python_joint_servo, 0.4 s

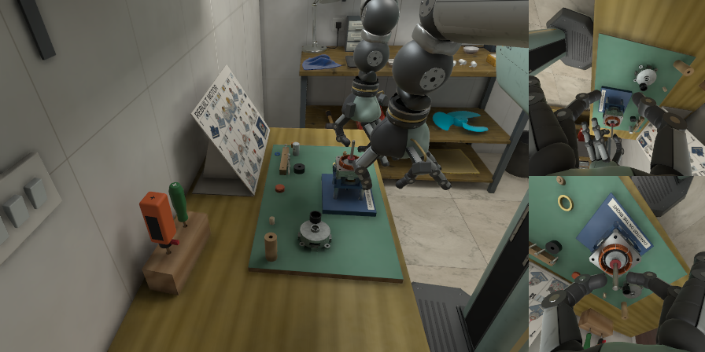R joints 104 14 -108 114 -67 3 45, 431 2 1012, 5 7 -100, -81 58 0, 25, tips 0 -22 129, 23 102 129, 0 20 131, -23 102 129. L joints 122 63 -117 138 -71 11 -3, 383 234 1079, 3 -17 -99, 98 21 0, 45, tips 0 32 145, 23 -102 129, 0 -30 146, -23 -102 129. Torso joints 823. Base. Camera 489 771 1459, 19 -79 -58, -98 -20 -4
right.servo_j([1.812, 0.246, -1.893, 1.990, -1.173, 0.045, 0.777])
right.gripper.move(0.025)
right.move_thumb(0.000, -0.022, 0.129)
right.move_index(0.023, 0.102, 0.129)
right.move_middle(0.000, 0.020, 0.131)
right.move_ring(-0.023, 0.102, 0.129)
left.servo_j([2.133, 1.099, -2.044, 2.412, -1.237, 0.200, -0.054])
left.gripper.move(0.045)
left.move_thumb(0.000, 0.032, 0.145)
left.move_index(0.023, -0.102, 0.129)
left.move_middle(0.000, -0.030, 0.146)
left.move_ring(-0.023, -0.102, 0.129)
torso.move(0.823)
base.move(0.000, 0.000, 0.000)

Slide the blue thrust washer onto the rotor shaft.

right.servo_j([1.895, 0.264, -1.829, 2.009, -1.219, 0.148, 0.796])
right.move_index(0.023, 0.103, 0.129)
left.servo_j([2.131, 1.098, -2.044, 2.410, -1.237, 0.199, -0.055])
left.move_thumb(0.000, 0.033, 0.145)
left.move_middle(0.000, -0.031, 0.146)
